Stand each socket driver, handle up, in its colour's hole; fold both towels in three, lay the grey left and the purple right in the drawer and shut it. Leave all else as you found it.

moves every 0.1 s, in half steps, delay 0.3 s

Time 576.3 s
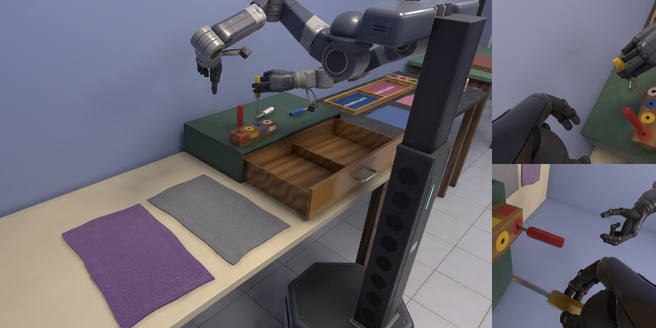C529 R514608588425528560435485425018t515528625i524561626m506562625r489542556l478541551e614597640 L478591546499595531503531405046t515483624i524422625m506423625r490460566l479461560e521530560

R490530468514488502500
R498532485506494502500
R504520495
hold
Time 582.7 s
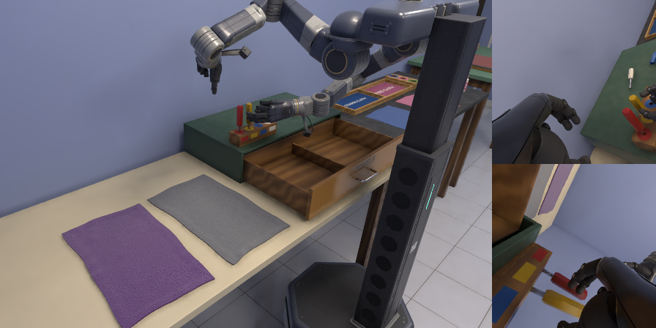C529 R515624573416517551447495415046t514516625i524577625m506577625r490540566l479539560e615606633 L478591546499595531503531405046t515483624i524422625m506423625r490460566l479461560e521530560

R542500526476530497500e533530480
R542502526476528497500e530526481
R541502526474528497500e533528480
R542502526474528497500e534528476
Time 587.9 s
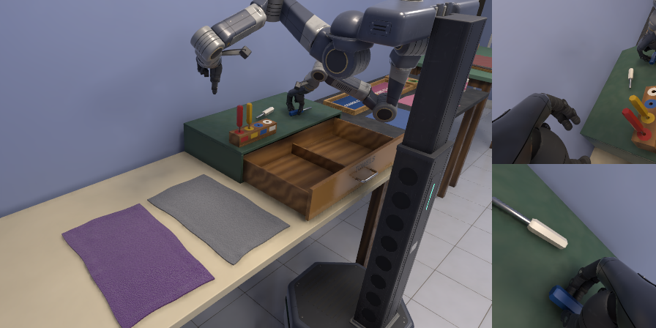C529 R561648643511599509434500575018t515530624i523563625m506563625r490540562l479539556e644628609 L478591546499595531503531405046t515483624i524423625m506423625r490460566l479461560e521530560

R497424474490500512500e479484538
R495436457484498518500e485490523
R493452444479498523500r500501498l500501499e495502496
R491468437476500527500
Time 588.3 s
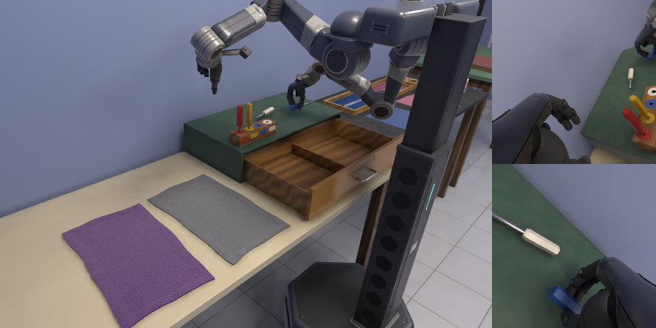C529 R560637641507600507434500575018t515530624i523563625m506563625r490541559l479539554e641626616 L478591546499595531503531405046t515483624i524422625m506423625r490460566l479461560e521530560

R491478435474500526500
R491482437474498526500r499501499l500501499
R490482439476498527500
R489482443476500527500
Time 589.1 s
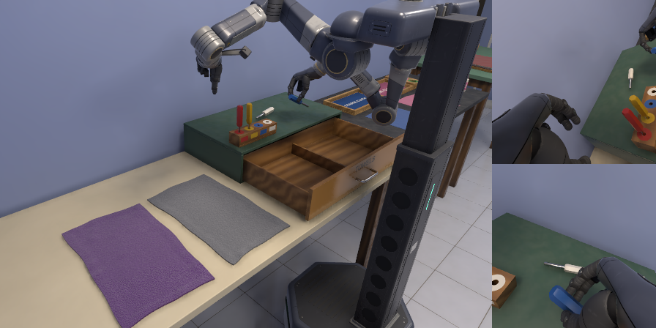C529 R554624615470591472433501574018t515530624i523563625m506563625r490542556l478541551e644631600 L478591546499595531503531405046t515483624i524422625m506423625r490460566l479461560e521530560

R468484458475498528500
R465484461475498528500
R464484465476500527500
R461486470476500527500
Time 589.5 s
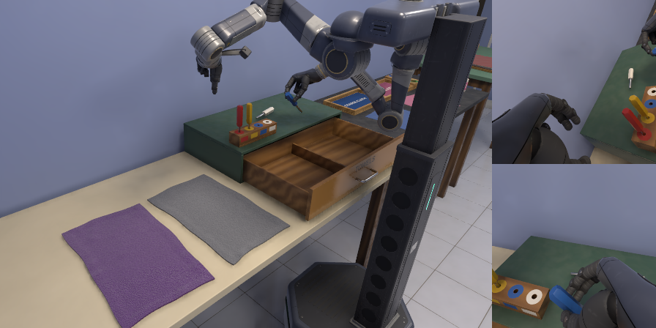C529 R547619604454577457432501574018t515530624i523563625m506563625r490542556l478541551e647633591 L478591546499595531503531405046t515483624i524422625m506423625r490460566l479461560e521530560

R456484473475498528500
R453484474475498528500
R453486474476500527500
R451486476476500527500
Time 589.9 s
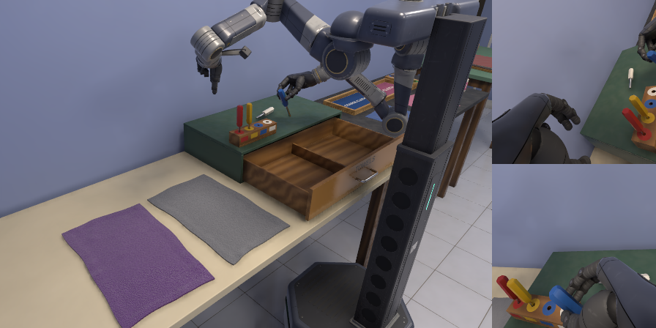C529 R536615595439554442431500572018t515530624i523563625m506563625r490542556l478541551e648633586 L478591546499595531503531405046t515483624i524422625m506423625r490460566l479461560e521530560

R451486474476500527500
R455496477477500525500
R460508479479500523500
R475520487487500515500
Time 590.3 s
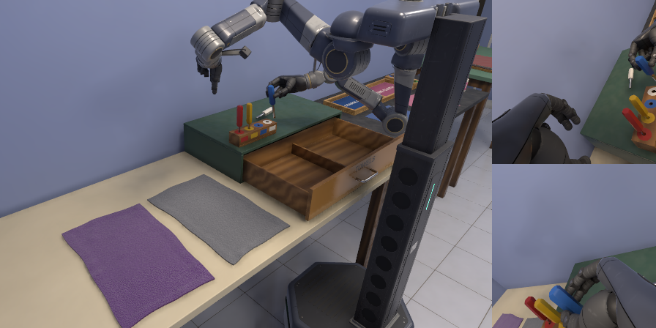C529 R526611590432533434431500572018t515530624i523563625m506563625r490542556l478541551e647633589 L478591546499595531503531405046t515483624i524423625m506423625r490460566l479461560e521530560

R491526495496500507500
R500518500
hold
hold
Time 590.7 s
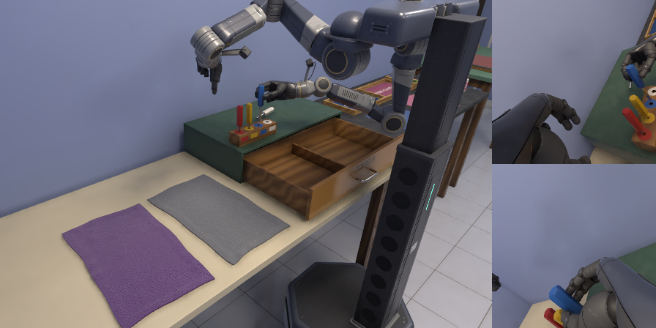C529 R518613586429515431430500572018t515530624i523563625m506563625r490542556l478541551e646633590 L478591546499595531503531405046t515483624i524422625m506423625r490460566l479461560e521530560

hold
hold
hold
R503500497
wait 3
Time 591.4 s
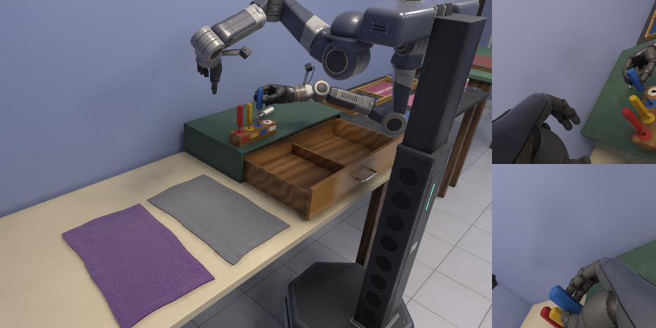C529 R518615586429514431430499572018t515530624i523563625m506563625r490542556l478541551e646633589 L478591546499595531503531405046t515483624i524423625m506423625r490460566l479461560e521530560

R504500501
R505500504
R505502504
R503504503
R504506501
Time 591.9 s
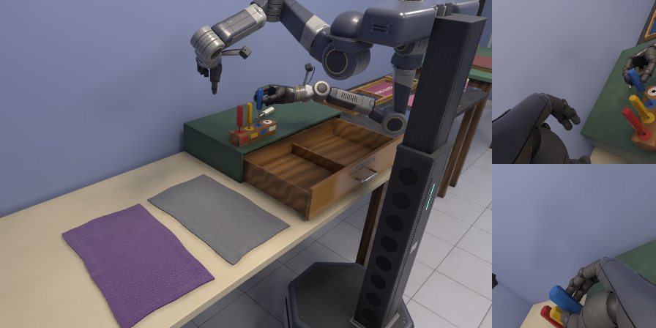C529 R518615586429514431430499572018t515530624i523563625m506563625r490542556l478541551e647633589 L478591546499595531503531405046t515483624i524422625m506423625r490460566l479461560e521530560

R504506499
R502508499
R502510501
R502510501
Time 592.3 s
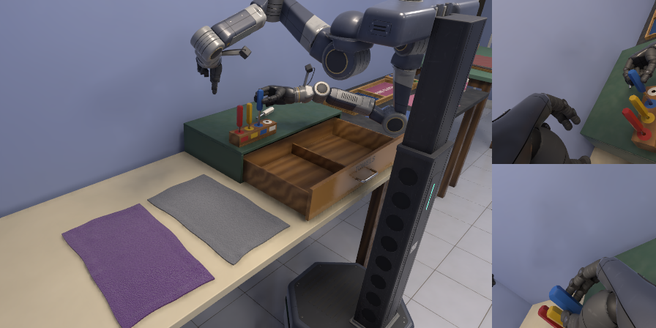C529 R518617587429514431430499572018t515530624i523563625m506563625r490542556l478541551e647633588 L478591546499595531503531405046t515483624i524422625m506423625r490460566l479461560e521530560

R502510499
R504510499
R504510501
R502510501
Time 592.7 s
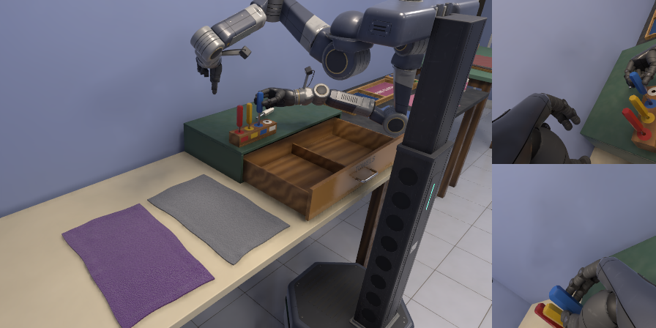C529 R518619586429514431430499572018t515530624i523563625m506563625r490542556l478541551e647633587 L478591546499595531503531405046t515483624i524422625m506423625r490460566l479461560e521530560

R502510499
R502510499
R502510499
R504510499
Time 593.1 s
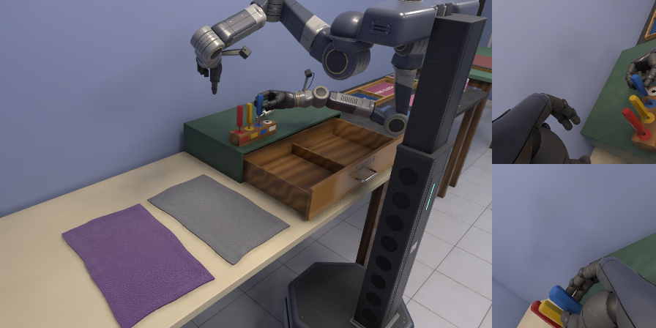C529 R518622587429514431430499572018t515530624i523563625m506563625r490542556l478541551e648633586 L478591546499595531503531405046t515483624i524422625m506423625r490460566l479461560e521530560

R504510499
R502510501
R502510501
R502508501
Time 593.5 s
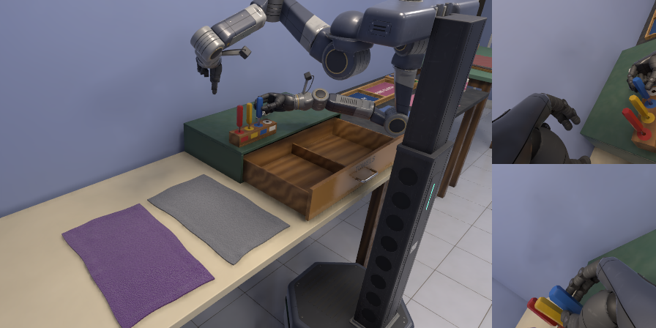C529 R518624586429514431430499572018t515530624i523563625m506563625r490542556l478541551e648633585 L478591546499595531503531405046t515483624i524422625m506423625r490460566l479461560e521530560

R504506501
hold
R502504499
hold
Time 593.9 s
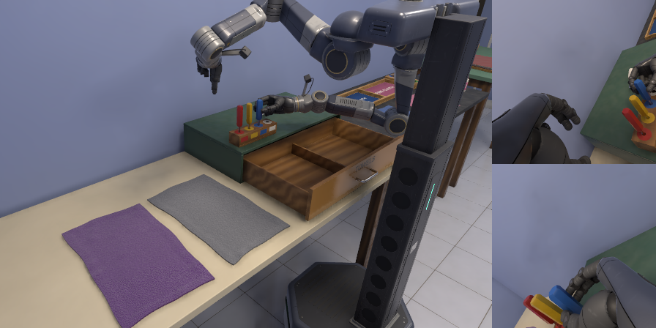C529 R518626587429514431430499572018t516530624i523563625m506563625r490542556l478541551e648633585 L478591546499595531503531405046t515483624i524422625m506423625r490460566l479461560e521530560

R502498501500500500500
hold
hold
R502500499
hold
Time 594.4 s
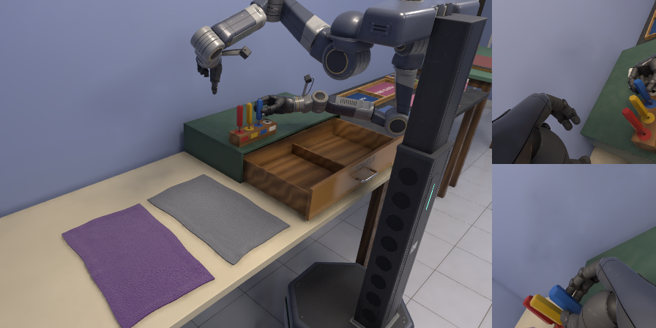C529 R518626587429514431431499572018t516530624i523563625m506563625r490542556l478541551e648633585 L478591546499595531503531405046t515483624i524422625m506423625r490460566l479461560e521530560

R502502499t500506499i500497500m500496499
R502504499t500499500i500499500m500499500
R502504499t500499500i500501500m500501500
Rt499498500i500503500m500503500
Rt499497500i500505500m500504500
Rt499493500i500508500m500509500r500499502l500499502
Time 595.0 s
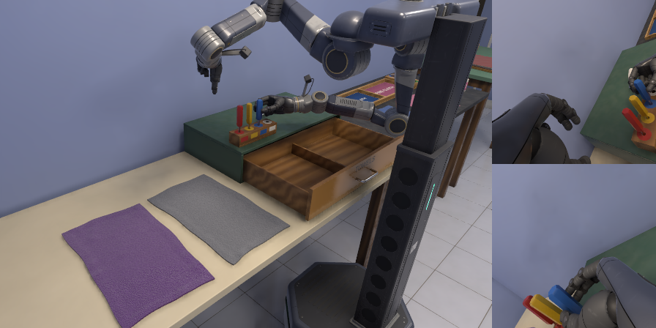C529 R518626587429514431431499572020t517528625i524564625m507563626r490542556l478541551e648633585 L478591546499595531503531405046t515483624i524423625m506423625r490460566l479461560e521530560

Rt500490500i500510500m500511500r500499504l500499504
R504498499t500492500m500509500l500499503
Rr500499506l501499505
Ri500502500
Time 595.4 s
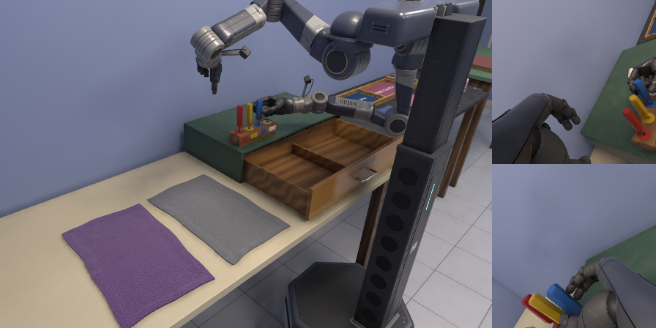C529 R518627587429514431431499572033t515523625i524571625m507571626r490542558l478540553e648633585 L478591546499595531503531405046t515483624i524422625m506423625r490460566l479461560e521530560

Rr500499505l501500504
Rr500500502
Rr500500501l500500501
hold
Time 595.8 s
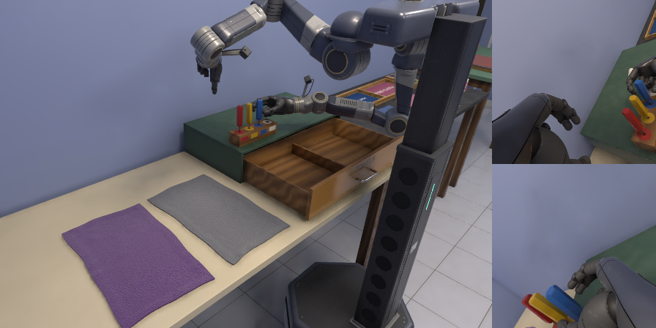C529 R518627587429514431431499572045t515517625i524577625m507577626r490540564l479539558e648633585 L478591546499595531503531405046t515483624i524422625m506423625r490460566l479461560e521530560

R510492507
R522482519501500498500
R528478533504498495500
R529482545511496491500
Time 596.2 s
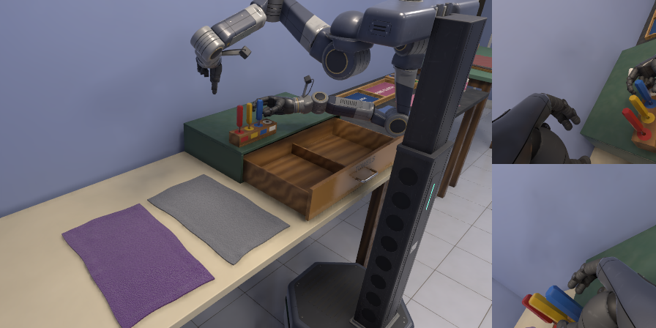C529 R519626587429514431430499572046t515517625i524577625m507577626r490540566l478539560e649633584 L478591546499595531503531405046t515483624i524422625m506423625r490460566l479461560e521530560

R523490550519496485500
R513496549524496480500
R507500548527494478500
R506504547527494476500
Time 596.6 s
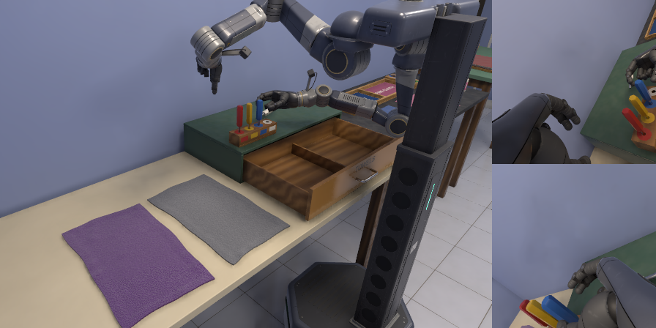C529 R524623596431525432429499571046t515517625i524577625m507577626r490540566l478539560e648633584 L478591546499595531503531405046t515483624i524422625m506423625r490460566l479461560e521530560

R506504547527494476500
R506502545529494479500
R506502545529496479500
R506504545527496476500
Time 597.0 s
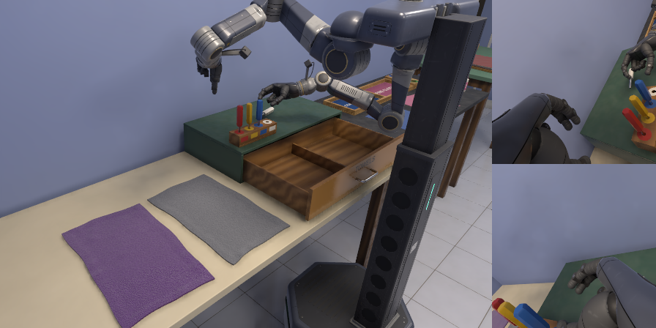C529 R526625606439547436426497568046t515517625i524577625m507577626r490540566l478539560e644632598 L478591546499595531503531405046t515483624i524422625m506423625r490460566l479461560e521530560

R504504545527494476500e479474569
R504504545527494478500e479470567
R506506545527494478500
R506506545527496476500
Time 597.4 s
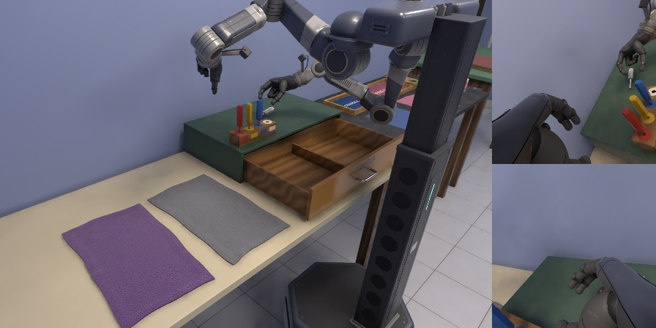C529 R527626616452569446423497564046t515517625i524577625m507577626r490540566l478539560e640627612 L478591546499595531503531405046t515483624i524422625m506423625r490460566l479461560e521530560

R505504543527496476500
R503504542527494478500
R505506543527494478500
R505508543529494477500
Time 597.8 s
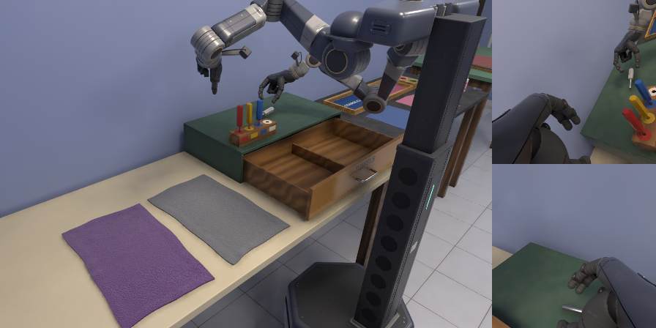C529 R528629627467586460420497560046t515517625i524577625m507577626r490540566l478539560e635621623 L478591546499595531503531405046t515483624i524422625m506423625r490460566l479461560e521530560

R503514540527496478500
R504528537522496481500
R504538524516496486500
R503536513510498494500
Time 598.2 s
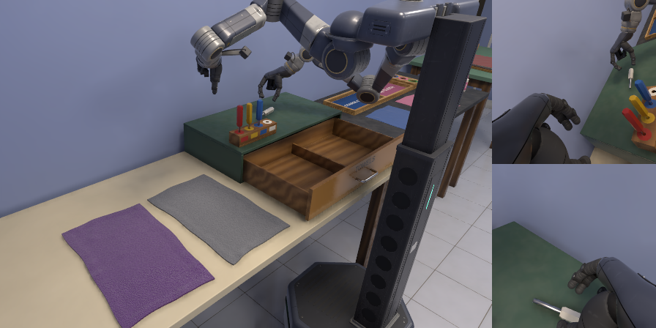C529 R529631638484596478417499556046t515517625i524577625m507577626r490540566l478539560e630614631 L478591546499595531503531405046t515483624i524422625m506423625r490460566l479461560e521530560

R503526503504500499500e504502499
R504512501
R502502499500500500500
hold
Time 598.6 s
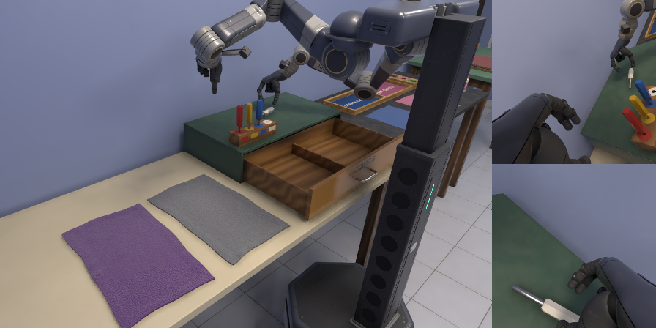C529 R530639643493599488416501554046t515517625i524577625m507577626r490540566l478539560e630614631 L478591546499595531503531405046t515483624i524422625m506423625r490460566l479461560e521530560

hold
hold
R504516501t500505500i500496500m500495500
R505534504501502502500i500495500m500494500
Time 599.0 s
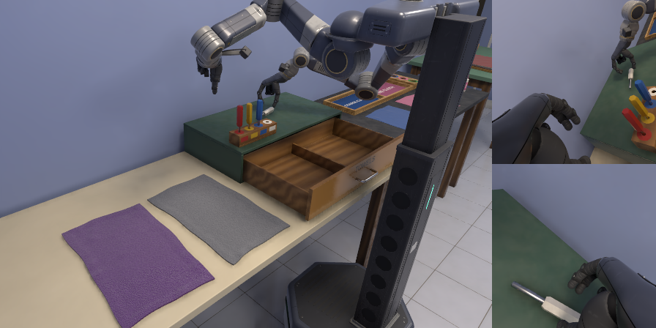C529 R530640643493599488416501555046t515517625i524577625m507577626r490540566l478539560e630614631 L478591546499595531503531405046t515483624i524422625m506423625r490460566l479461560e521530560

R506540502t500505500i500495500m500494500
R504534501t500505500i500495500m500494500
R502520499i500495500m500494500
Rt499505500i500495500m500494500
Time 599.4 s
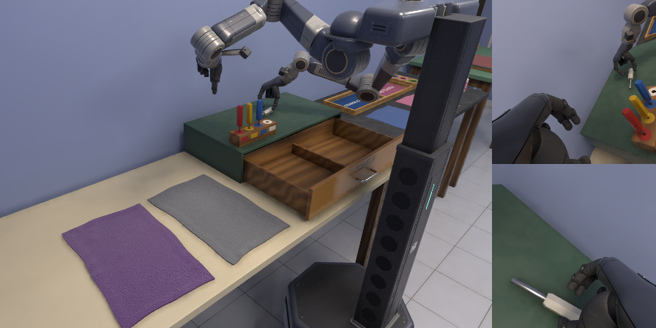C529 R530646643492599489417500555036t516521625i524573625m507572626r490540566l478539560e632616629 L478591546499595531503531405046t515483624i524422625m506423625r490460566l479461560e521530560

Rt499505500i500495500m500494500
Rt500505500i500495500m500494500
Rt500505500i500495500m500494500
Rt500500499i500495500m500499499
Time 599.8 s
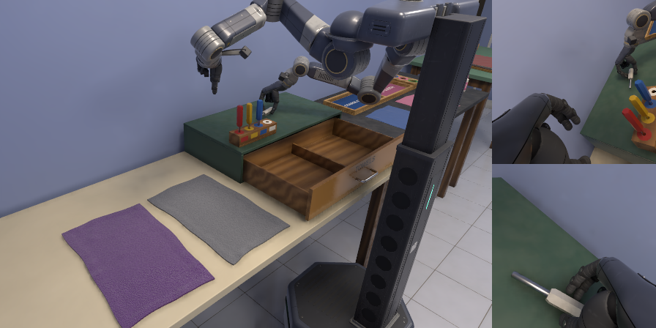C529 R530648643492599489417500555023t515527625i524566625m507564626r490540566l478539560e633617628 L478591546499595531503531405046t515483624i524422625m506423625r490460566l479461560e521530560

Rt500500499i500495500
Rt501508498i500498499m500495498
Rt501515497i499498499m499493498r500500498l501500498
Rt502518496i499496498m499492497r500500497
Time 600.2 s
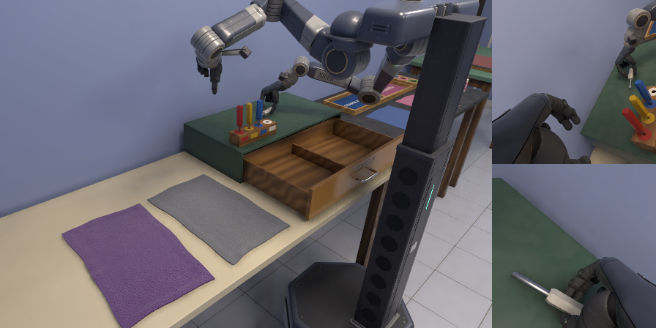C529 R530648643492599489417500555020t515526625i524561626m507562625r490540566l478539560e633617628 L478591546499595531503531405046t515483624i524423625m506423625r490460566l479461560e521530560

Rt501516496i499494498m499491497r500500497l501500497
Rr500500497
R502494501r500500497l501500498
R502474501r500500497l500500498
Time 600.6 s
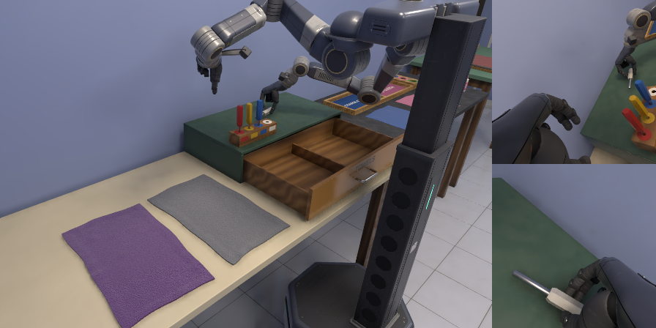C529 R530648643492599489417500555018t515529625i524562625m506562626r490540563l479539557e633617628 L478591546499595531503531405046t515483624i524422625m506423625r490460566l479461560e521530560

R501450498500498500500
R501428490506492502500m500491496r500501497l500501498
R501418482513488504500e491476525
R501432473521482508500r500501498l500501498e499484518
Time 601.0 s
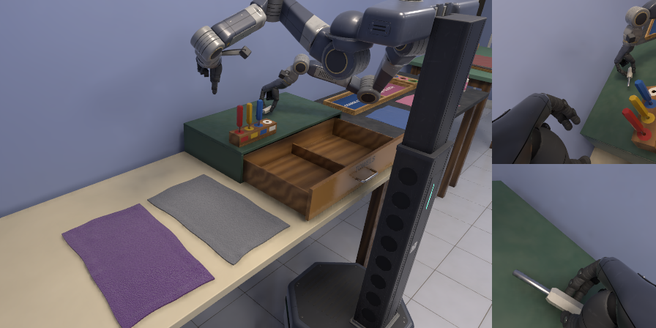C529 R530641643492599489416499554018t515529625i524562625m506562626r490540560l479539554e631616629 L478591546499595531503531405046t515483624i524422625m506423625r490460566l479461560e521530560

R502454469525478509500
R503468468526476509500
R503474468528476512500r500501499l500501499
R501476465528476512500
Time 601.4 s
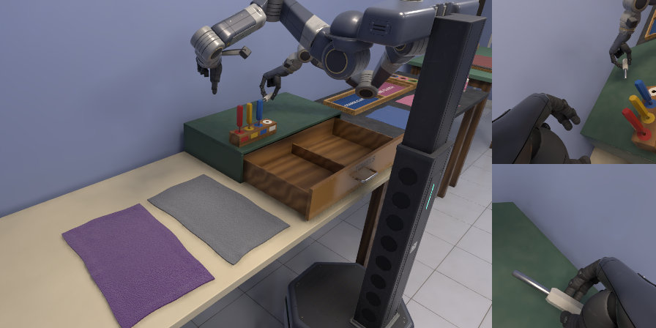C529 R530628638487599504410486540018t515529625i524562625m507561626r490541557l478541552e631613633 L478591546499595531503531405046t515483624i524422625m506423625r490460566l479461560e521530560

R501478465526476509500
R503478466526476509500r499501499
R503478468528476510500
R503480468528476512500e518502501
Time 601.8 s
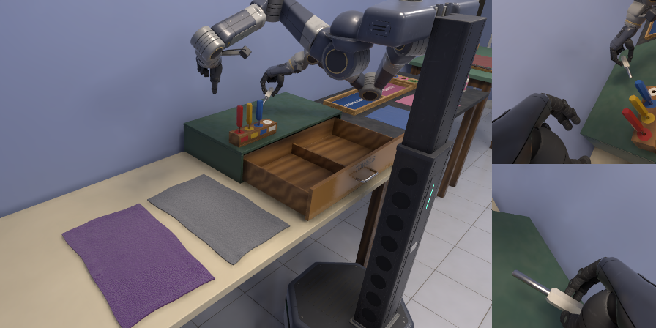C529 R529623632478596520406474522018t515529625i524562625m507561626r490542557l478542551e635615631 L478591546499595531503531405046t515483624i524422625m506423625r490460566l479461560e521530560

R503482468526476511500
R504482470526476509500
R503482468528476510500
R503484468528476512500
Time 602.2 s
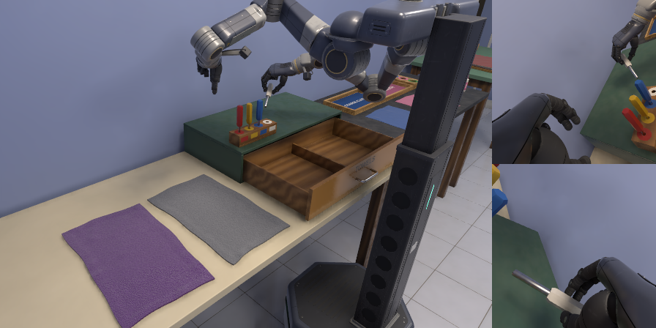C529 R529619626465587534407464498018t515529625i524562625m507561626r490542556l478542551e639616631 L478591546499595531503531405046t515483624i524422625m506423625r490460566l479461560e521530560

R503486468526476511500
R504488470526476509500
R504488470528476510500
R502490469528476510500t500514496r500501500
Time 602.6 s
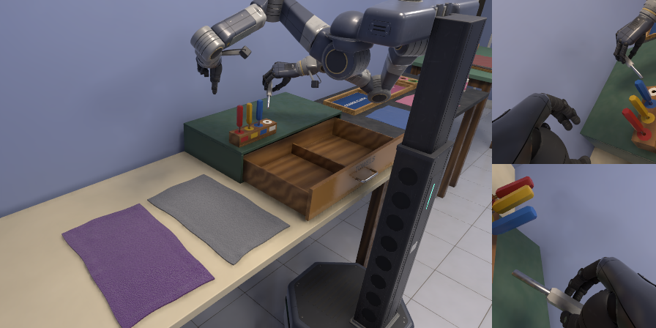C529 R529615619451576544413460473018t515529625i524562625m507561626r490542556l478542551e643616631 L478591546499595531503531405046t515483624i524423625m506423625r490460566l479461560e521530560

R502492469526476511500
R504492470526476511500
R504492470528476510500
R504494470528476510500
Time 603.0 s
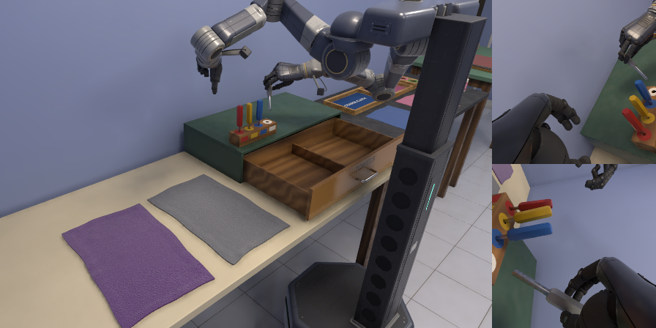C529 R528612612436560548425462446018t515529625i524562625m507561626r490543556l478542551e647615633 L478591546499595531503531405046t515483624i524422625m506423625r490460566l479461560e521530560

R502496471528476510500
R502496471526476509500
R502496471526476511500
R504498472526476511500
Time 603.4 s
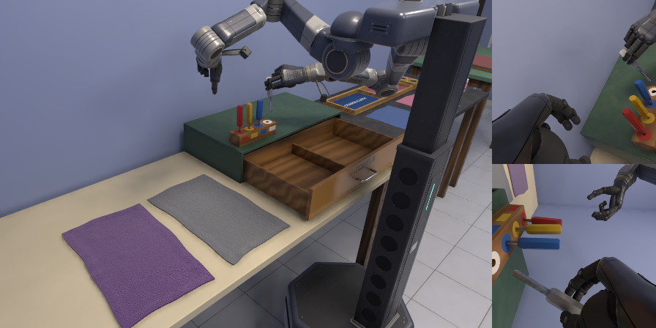C529 R528611606425546547437469429018t515529625i524562625m507561626r490543556l478542551e650611637 L478591546499595531503531405046t515483624i524422625m506423625r490460566l479461560e521530560

R503498474528476510500
R501496473528476510500
R502498471528476510500
R503506474526476509500
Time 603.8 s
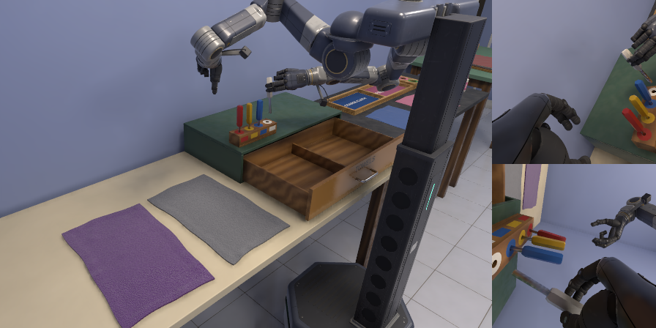C529 R528610600413530540453482413018t515529625i524562625m507561626r490543556l478542551e650605641 L478591546499595531503531405046t515483624i524422625m506423625r490460566l479461560e521530560

R503516476523478508500t499514496m499490495
R502526484515486506500
R502530492
R501518498502498501500
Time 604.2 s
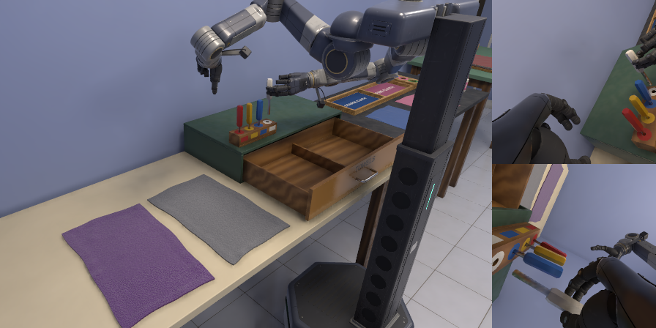C529 R527611594406516529470497405018t515529625i524562625m507561626r490543556l478542551e649600645 L478591546499595531503531405046t515483624i524422625m506423625r490460566l479461560e521530560

R502506499
R502500499
hold
hold
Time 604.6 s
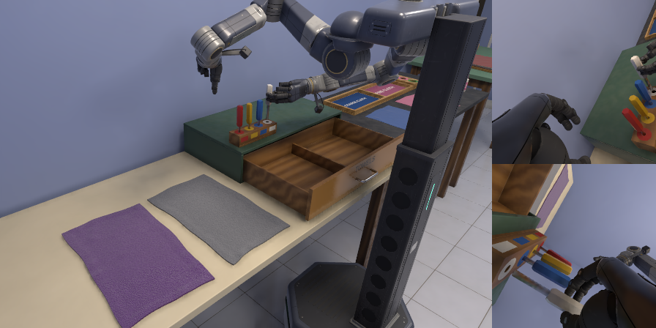C529 R527615593405514526473500404018t515528625i524562625m506561625r490543556l478542551e650603644 L478591546499595531503531405046t515483624i524423625m506423625r490460566l479461560e521530560

R502502499
R503506497
R502510499
R502510499
R502508499
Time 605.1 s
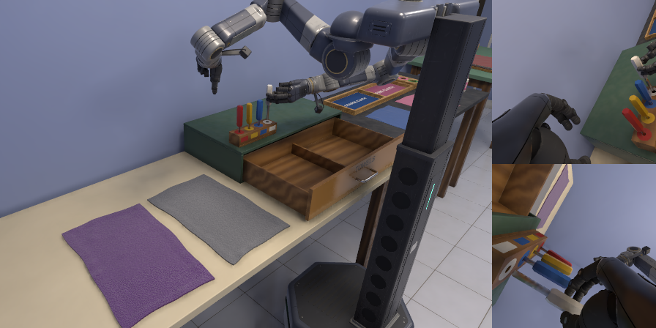C529 R527615593405514526473500404018t515528625i524562625m506561625r490543556l478542551e650603643 L478591546499595531503531405046t515483624i524422625m506423625r490460566l479461560e521530560

R502508501
R502508501
R502508499
R502510499
